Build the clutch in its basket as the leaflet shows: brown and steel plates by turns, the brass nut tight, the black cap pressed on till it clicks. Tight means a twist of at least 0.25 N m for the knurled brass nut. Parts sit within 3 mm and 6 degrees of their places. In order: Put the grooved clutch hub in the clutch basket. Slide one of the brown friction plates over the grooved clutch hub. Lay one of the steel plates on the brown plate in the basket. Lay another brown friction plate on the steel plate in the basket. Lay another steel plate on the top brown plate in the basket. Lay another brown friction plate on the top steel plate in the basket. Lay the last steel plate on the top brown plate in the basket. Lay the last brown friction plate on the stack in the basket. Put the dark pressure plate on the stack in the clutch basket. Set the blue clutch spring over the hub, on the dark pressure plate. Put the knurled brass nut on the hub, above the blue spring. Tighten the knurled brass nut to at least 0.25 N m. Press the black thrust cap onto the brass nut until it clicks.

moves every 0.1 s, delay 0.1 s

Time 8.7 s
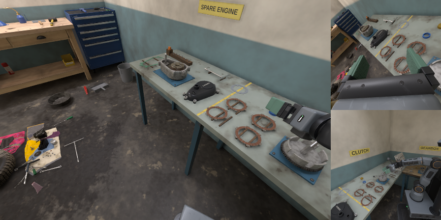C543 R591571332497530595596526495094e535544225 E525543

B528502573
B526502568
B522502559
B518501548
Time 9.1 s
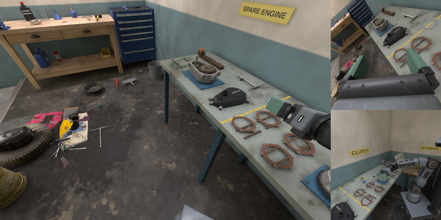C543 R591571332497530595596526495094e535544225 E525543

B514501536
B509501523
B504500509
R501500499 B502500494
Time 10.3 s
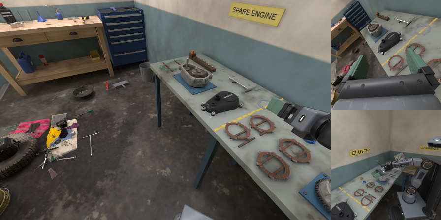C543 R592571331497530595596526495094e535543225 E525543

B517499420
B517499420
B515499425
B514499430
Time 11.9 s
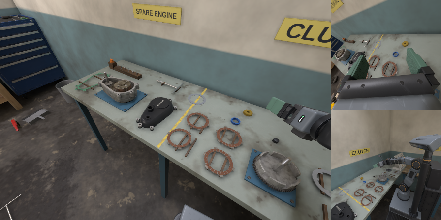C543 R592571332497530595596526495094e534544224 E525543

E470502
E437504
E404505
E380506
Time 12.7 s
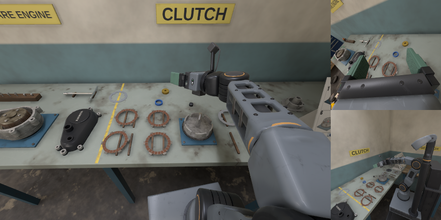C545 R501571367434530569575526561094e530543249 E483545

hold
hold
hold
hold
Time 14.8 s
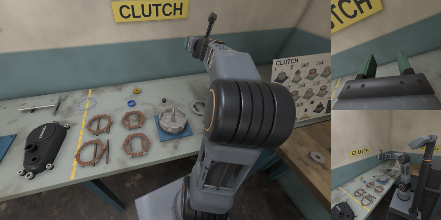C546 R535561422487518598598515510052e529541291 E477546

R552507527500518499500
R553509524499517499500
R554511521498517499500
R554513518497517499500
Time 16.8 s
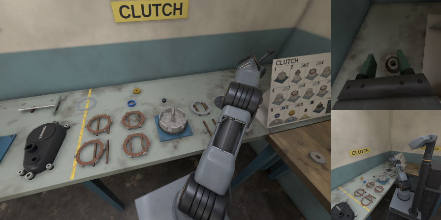C546 R635609430570553548556502417052e558574333 E477546

R505506497498502501500
R502502499
R501501499
hold
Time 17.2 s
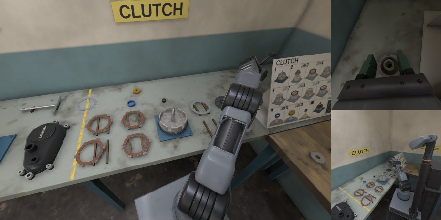C546 R636611429570554546554501416052e559576333 E477546

R500500500
hold
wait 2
R501508500
R502516501
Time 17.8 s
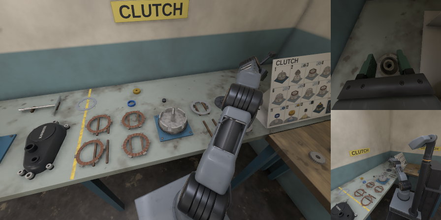C546 R636612429570554546554501416052e559576333 E477546

R503519501501500499500
R502515500
R500510500
R500507500
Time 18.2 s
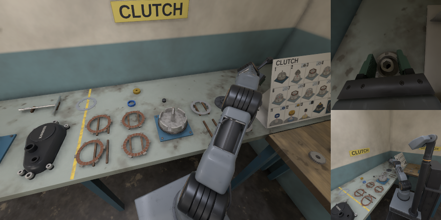C546 R637619430571553546554501416052e560578334 E477546

hold
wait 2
R500500500500500500460
R500500500500500500460
R500500500500500500460
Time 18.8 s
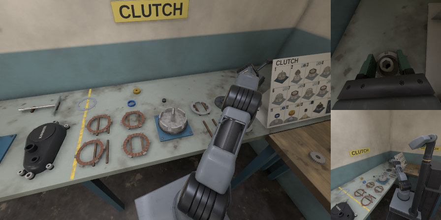C546 R637619430571553546554501416052e560578334 E477546

hold
R499500500500500500460
R499500500500500500465
hold
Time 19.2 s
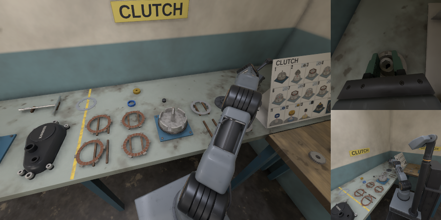C546 R637619430571553546554501416030e560578334 E477546

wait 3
R498491499
R494482496
R484475490500501500500
R472474483500503500500
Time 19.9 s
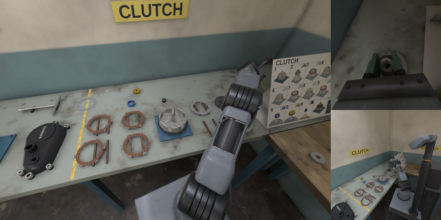C546 R634614427571554546554501416030e557573332 E477546

R463476478500503500500
R459478475500503500500
R457481474499503500500
R456481473500504500500
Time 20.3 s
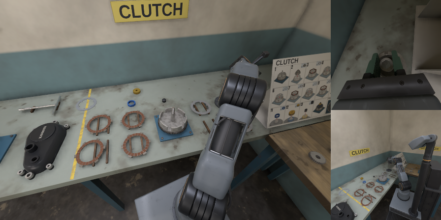C546 R617605418573554543550501414030e547557321 E477546

R456483473500504500500
R456484473500504500500
R456486473500504500500
R455488473500504500500
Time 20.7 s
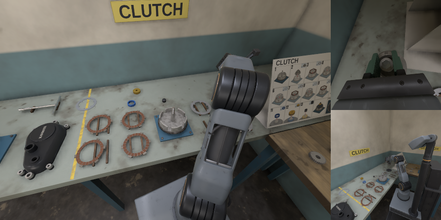C546 R598598406575554539545501411030e536548309 E477546

R455490473499503500500
R455491473499503500500
R455491473500504500500
R454492472500504500500
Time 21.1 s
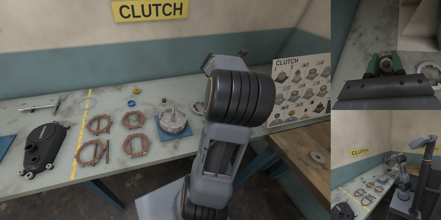C546 R579594395577554535541501409030e529542297 E477546

R454492472500504500500
R455492473500504501500
R455492473500504501500
R455492473500504500500
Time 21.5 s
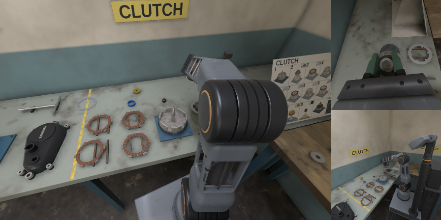C546 R560591383578554531536501407030e526540286 E477546

R454491473500503500500
R454492473500503500500
R454492473500504500500
R454492473500504500500
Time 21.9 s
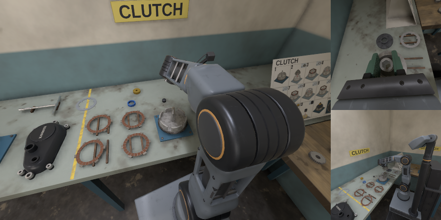C546 R540588371580554527532501405030e525539279 E477546

R454492473500504500500
R455493473500504500500
R458495475500504500500
R463497478500503500500
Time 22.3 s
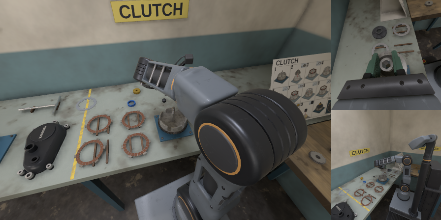C546 R521585360581554523527501404030e525539278 E477546

R471501483500502500500
R479504488500502500500
R489506494
R496506499
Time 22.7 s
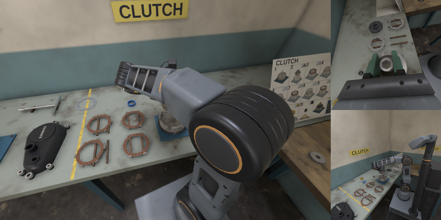C546 R512587354581554521524501403030e523539280 E477546

hold
R500501500
hold
R500500500
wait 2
R500502500
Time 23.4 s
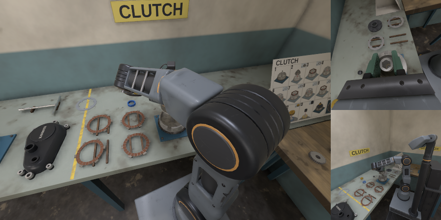C546 R512588354581554521524501403030e523539280 E477546

R500507500499499500500
R500515500
R500520500
R500519500
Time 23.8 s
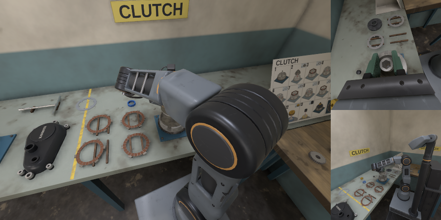C546 R512592354581554521525500403030e522540281 E477546

R500515500
R500511500
R500509500
R500508500
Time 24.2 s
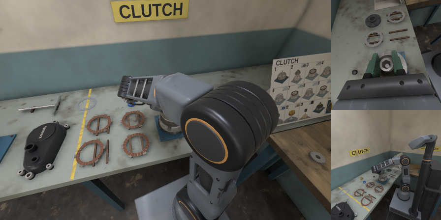C546 R512599355581554521525500403030e520540283 E477546

R500510500
R500516499
R500521499
R500519499
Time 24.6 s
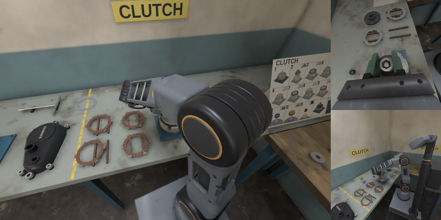C546 R512605355581554521525501403030e519540285 E477546

R500513499
R500508499
R500505500
R500503500
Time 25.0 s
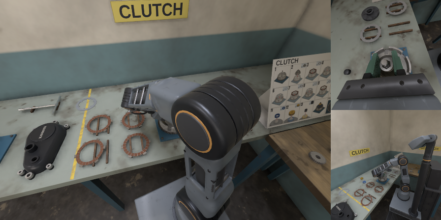C546 R512610355581555521525501403030e517541287 E477546

R500502500
R500501499
hold
hold
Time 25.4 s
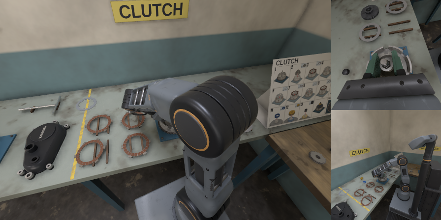C546 R512611355581554521525501403030e517541287 E477546

R500500500499500500514
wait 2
R500500499500500500500
hold
R500500500
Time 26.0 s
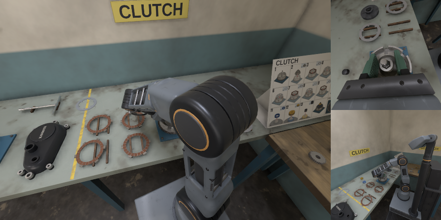C546 R512611354581554521525500403044e517541287 E477546

hold
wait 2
R500490500
R500478500
R500468501
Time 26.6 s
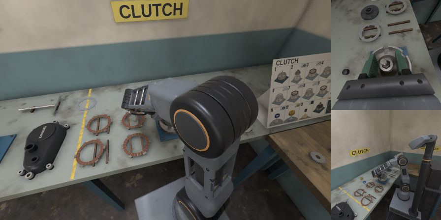C546 R512608354581554521525500403044e518540285 E477546

R499464504501498500486
R498470509502496501500
R497480515503493502500
R495488523504490503500
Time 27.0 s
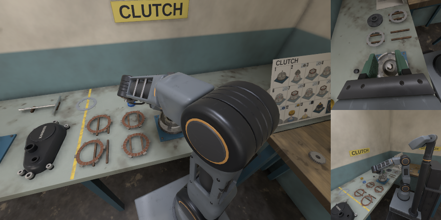C546 R511595357579555525529502404039e521540282 E477546

R493492529505487503500
R490498533506484503500
R488503534506482503500
R486504533505481503500
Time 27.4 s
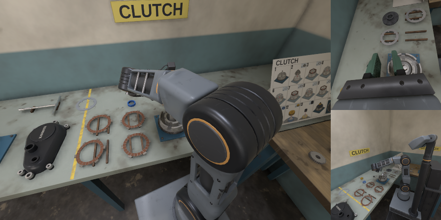C546 R508593370570556545547511413030e521540282 E477546

R485504532505481502500
R484504530505481502500
R483504528504481502500
R482504525503481501500
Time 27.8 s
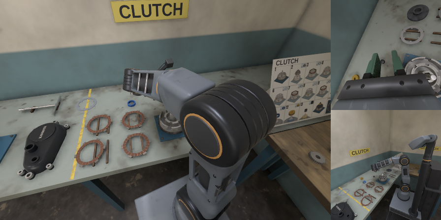C546 R501594383553554566569518430030e520540284 E477546

R481504524502481500500
R480504522502480500500
R479503520502480500500
R479504517502480500500
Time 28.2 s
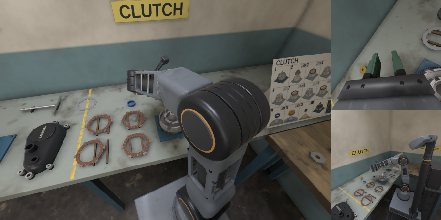C546 R493595393533551579585520452030e520540286 E477546

R479504515501481499500
R479505513501481498500
R479504511501481498500
R479505508500480498500
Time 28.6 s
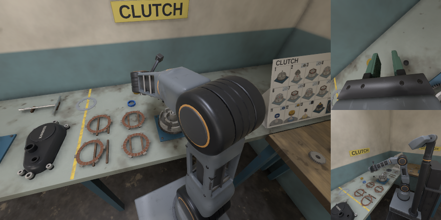C546 R484597399510549587596519478030e519541288 E477546

R479505506500481498500
R480506505500481497500
R481506503500481497500
R482507501500481497500
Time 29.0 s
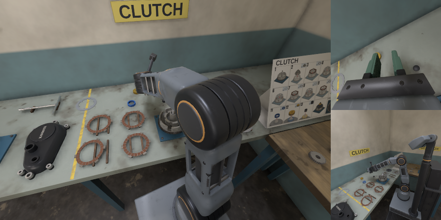C546 R476599402488549586599515506030e518541290 E477546

R482507499500482497500
R485506498499484497500
R488505497499486498500
R490505497499488497500
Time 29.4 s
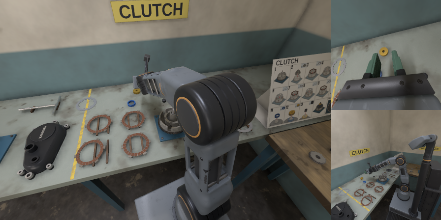C546 R469602401469550581595510530030e518541292 E477546

R489506496500487497500
R488507495500485497500
R488508493500483497500
R488509490500482497500
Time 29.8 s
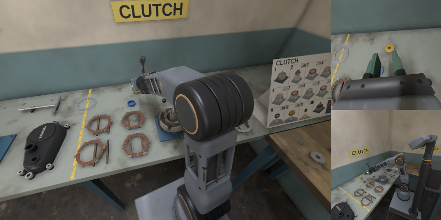C546 R464604400455552572587506549030e518542294 E477546

R489509488500481497500
R490509488499481497500
R491510487499482497500
R492510486499482497500
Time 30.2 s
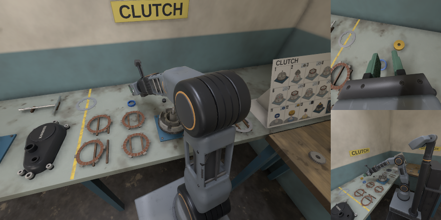C546 R459608395440555558570503571030e518542296 E477546

R494509484500481497500
R496509484500481497500
R497509482499481497500
R498509482499481498500
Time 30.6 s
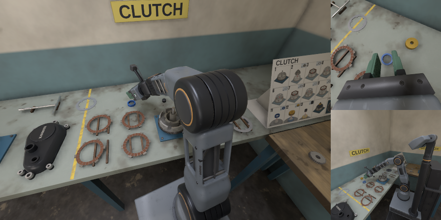C546 R456612388429558539548500588030e518543298 E477546

R500508482500481498500
R501508481500481498500
R502506481499482499500
R503506482499483500500
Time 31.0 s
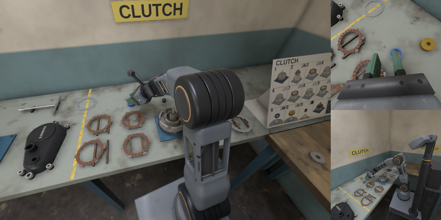C546 R456616380423561518522499598030e518544301 E477546

R503505485499486500500
R503506489499490500500
R502505493500493500500
R501505496500496500500
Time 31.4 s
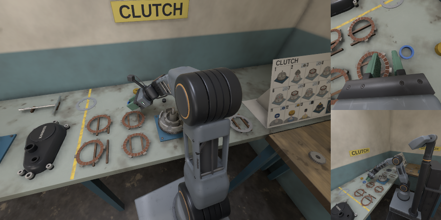C546 R458618374421561503504500600030e518545303 E477546

R501504498
hold
R500501500
hold
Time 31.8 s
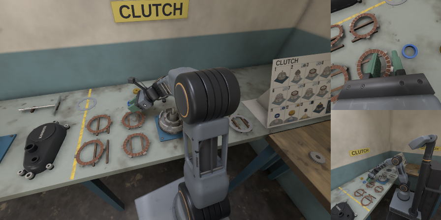C546 R458620373421561501501500600030e518545303 E477546

hold
R500501500
R500506501
R500511502
R500512502
R500511501
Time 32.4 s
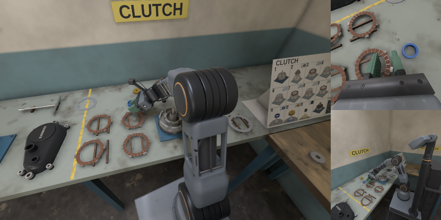C546 R458623374421561501501500600030e517546305 E477546

R500508500
R500505500
hold
hold
